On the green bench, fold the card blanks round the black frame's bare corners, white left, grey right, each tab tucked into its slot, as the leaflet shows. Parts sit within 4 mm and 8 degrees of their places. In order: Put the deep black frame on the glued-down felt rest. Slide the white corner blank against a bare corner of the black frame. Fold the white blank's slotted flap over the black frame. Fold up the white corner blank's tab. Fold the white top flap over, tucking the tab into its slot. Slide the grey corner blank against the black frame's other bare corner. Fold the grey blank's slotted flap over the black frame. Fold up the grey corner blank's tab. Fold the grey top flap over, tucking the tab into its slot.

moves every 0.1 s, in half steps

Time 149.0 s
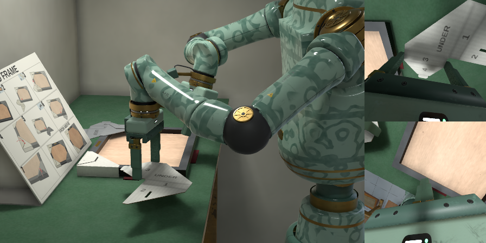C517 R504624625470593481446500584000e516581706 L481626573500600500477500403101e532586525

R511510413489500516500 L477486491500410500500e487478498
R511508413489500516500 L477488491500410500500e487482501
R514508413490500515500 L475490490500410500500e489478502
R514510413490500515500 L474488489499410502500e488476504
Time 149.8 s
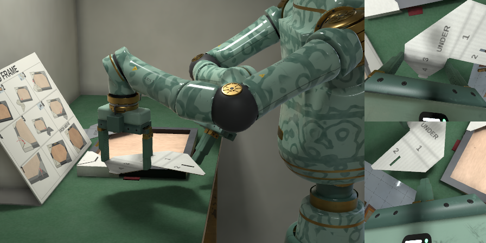C517 R509629586449580468446500584000e519591672 L469622569500600500592500460101e526576526

R507504451494500508500 L486494495500450500500
R501500477497500505500 L494496498500474500500
R501500496
R502500501 L500498500500498500500
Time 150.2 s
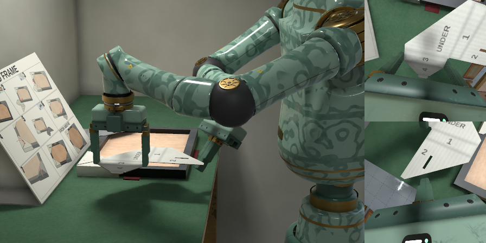C517 R510629579446577466446500584000e520592667 L467621568500600500599500483101e525574526

hold
hold
B499500501
B490501504
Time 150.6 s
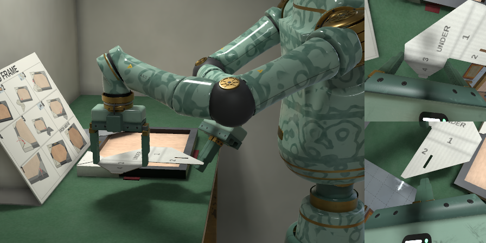C517 R510629579446577466446500584000e521592667 L467621568501600500599499484101e525574526

B476501509
L510494500501500503500 B463500513
B458500516
B462500514
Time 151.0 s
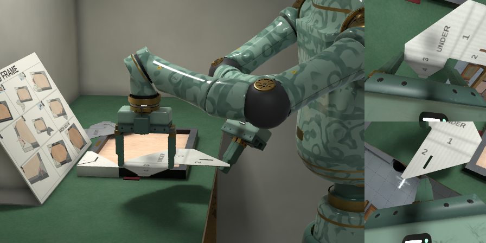C517 R527629576447577464443500582000e533592664 L485620563499600500599501487101e544574523

L496502499 B474500509
hold
hold
R493514500 L497514501
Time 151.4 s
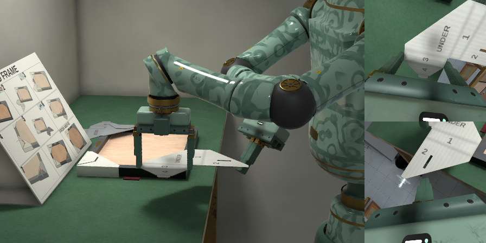C517 R533629575448577463442500581000e539592663 L491621561500600500599500489101e552574523

R496524502 L503524499
R493536503 L504536501
R484546501 L501550503
R484542499 L499556502
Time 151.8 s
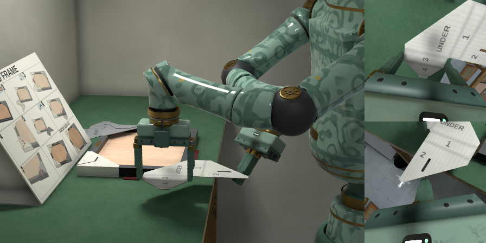C517 R531637575448577463442500581000e540594664 L492629562500600500599500489101e553579524

R489528498498498499500 L502552501500498500500
R497512498 L504540501
L502530501
L500524500
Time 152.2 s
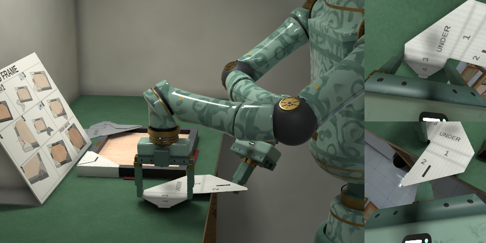C517 R530641575448577462441500581000e540594665 L492638562500600500599500490101e554584526

L502520501
L502516501
L500510500
L501508498
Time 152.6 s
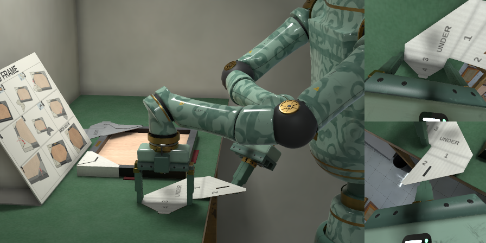C517 R530641575448577462441500581000e540594665 L492642562500600500599500490101e554585527

hold
hold
R500500500 L499504502484500501500
L496500502469500503500
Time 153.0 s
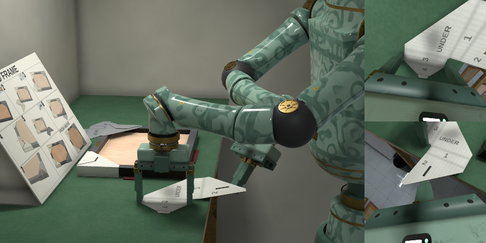C517 R530641575448577462441500581000e540594665 L491642562500600495599500490101e554585528

R501500503 L498498503462500505500
R502500504 L501498506461500504500
L503498507461500504500
R504498505 L505498511465500505500
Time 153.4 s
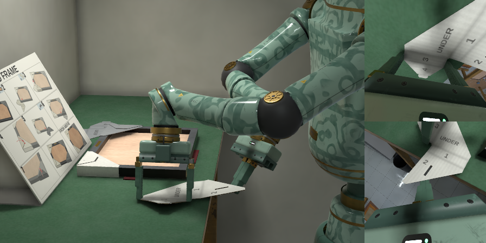C517 R530641575448577462441500581000e540594665 L491640562497594466599500489101e548583535

R504498522 L505500525476500503500
R503500538 L503502541
R500500549 L504502551500500500500
R501500554 L505504557508500498500
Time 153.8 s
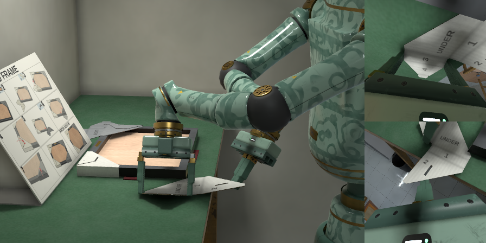C517 R531641583448577462441501581000e539595672 L492640570496590457599500489101e545582543

R500500556 L505504557513500499500
R500500556 L505504557514500497500
R501500552 L504504554516500499500
R500500546 L503504548518500498500
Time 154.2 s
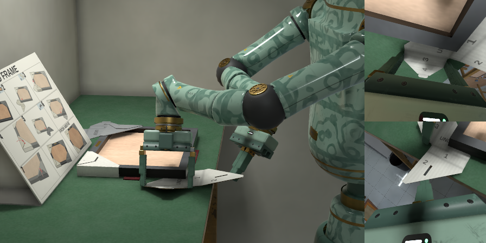C517 R531641595448577462441501581000e538595684 L492641582497594466599500489101e544583549

R499500536 L504504537518500498500
R500500524 L503504527514498497500
R499500512 L503502514508498498500
R501500503 L501502506503500499500
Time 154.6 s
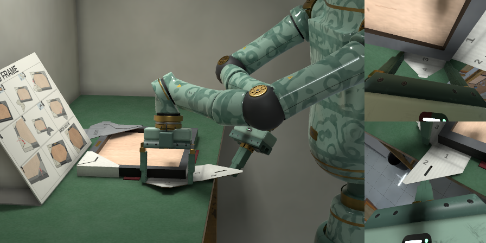C517 R531641601448577462441501581000e538595690 L492641588498597476599500490101e544584550

R500500500
hold
R499500502
R495500507500502500500 L497502505508500498500
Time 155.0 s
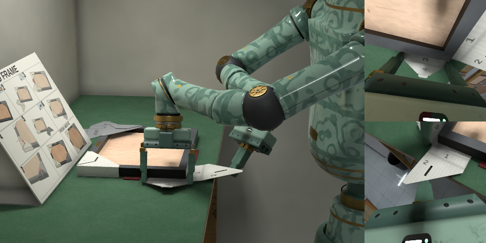C517 R531641601448577462441501581000e538595690 L492641588498597476599500490101e544584550

R492500512 L491502513516500499500
R489500512 L490504515518500498500
R489498512 L491504513519502496500
R494498508 L495502507514500497500
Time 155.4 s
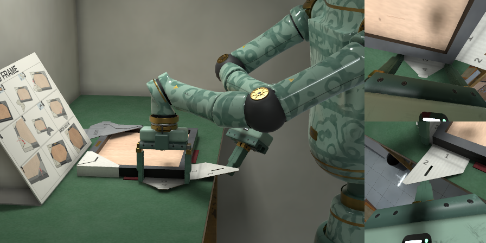C517 R529641603448577462442501581000e537594693 L490642591499599489599500489101e545585549

L499502502506500499510
hold
hold
hold
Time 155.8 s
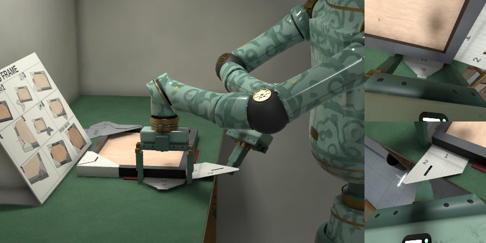C517 R529641604448577462442500581000e537594693 L491642591500600492599499489108e545585549

L494502501504500501500
L496498502528500498500
L498494503553500493500
R498500499 L498492503566498492500
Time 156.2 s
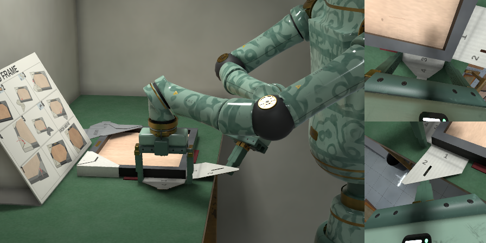C517 R529641604448577463442501581000e537594693 L491641591503599513599499488109e548588542

L497494501572498491500
L496496495573498492500
L499498494568498493490
L501500496542498495500
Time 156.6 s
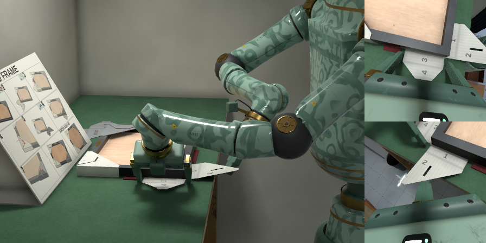C517 R529641604448577463442501581000e537594693 L490640591507578562599500488102e555595536

L501500498
hold
hold
hold
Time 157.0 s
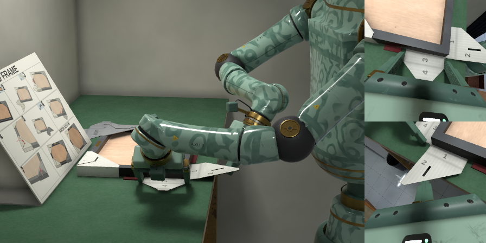C517 R529641604448577463442501581000e537594693 L490640591508574566599500489102e556596536

R482500522 L501502503
R465498544 L498502506
R458496551 L500502507
R459494542 L502502504501502498497
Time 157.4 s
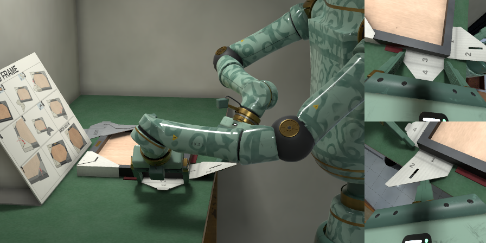C517 R522641612448577462442501581000e536590701 L489640592506574567599500490102e556596537

R467480523
R471464507
R469458496 L503502502498502499500
R462458488
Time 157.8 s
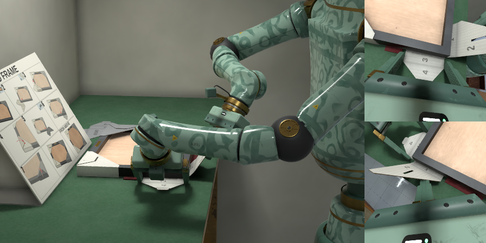C517 R515633613448577462442501581000e534584705 L490640591507574567599501489102e556596537

R454462485
R445472489
R445490496
R454506503
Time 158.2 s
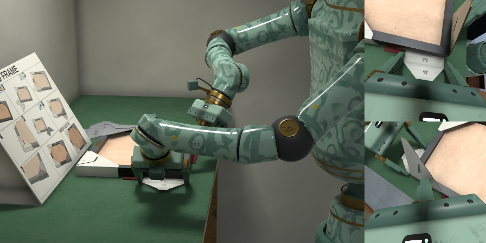C517 R503629611448577463442501581000e531578703 L490640592507574566599500488102e556596537

R467514506
R479518510
R488520511
R494520508502500501500
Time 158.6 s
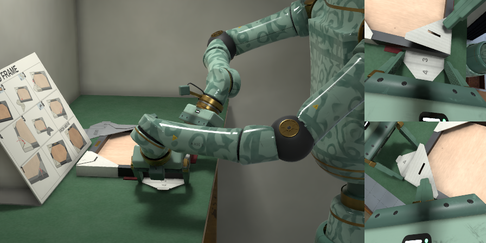C517 R499633613448577462442501581000e532579704 L490640592507574567599500489102e556596537

R498518506
R501514503
hold
hold
R501512503501502498500 L499500502
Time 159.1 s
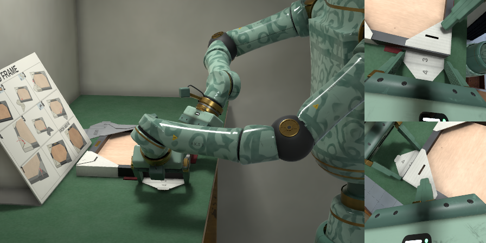C517 R499634613447576462442500581000e532580704 L490640592507574566599500489102e556596537

R502512504 L498500503501502498500
R503512502501502498500 L499496504504502498500
L499490504508502498500
L500486507517502497500
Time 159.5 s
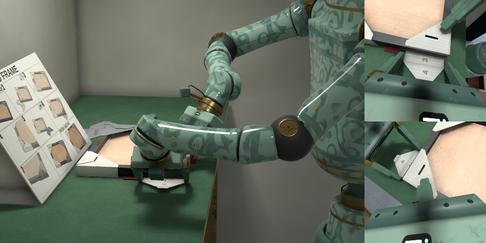C517 R499634613447576462443500582000e532580704 L490640592508572569599500488102e555596537

L500484510522500496500
L502486511525500495500
L501488513524500497500
L500492510516500499500
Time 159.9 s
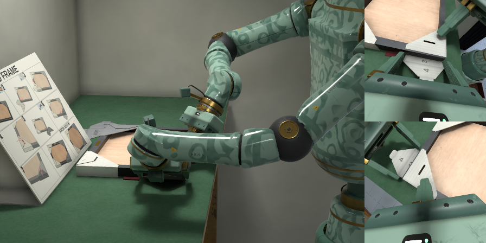C517 R499634613446576463443500582000e532580704 L490637593510560579599499488102e555597539

L500496507507500500510
hold
hold
hold
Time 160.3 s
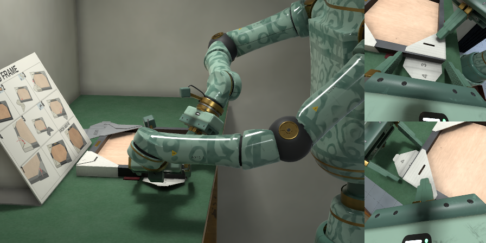C517 R499634613446576463443500582000e532580704 L490636594510558581599500488110e555597539

L499496497
L499480484
L494462469499504504460
L493458454500522524460
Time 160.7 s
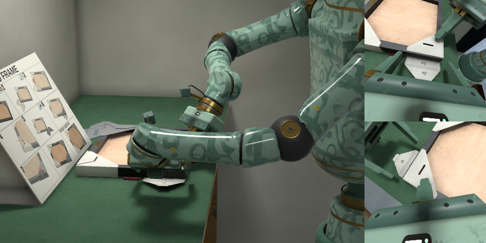C517 R499634613446576463443500582000e532580704 L489632590510558581599501486108e555595537

L493464447502544550460
L491476450502558564460
L492488458503564570460
L495500465506568569462
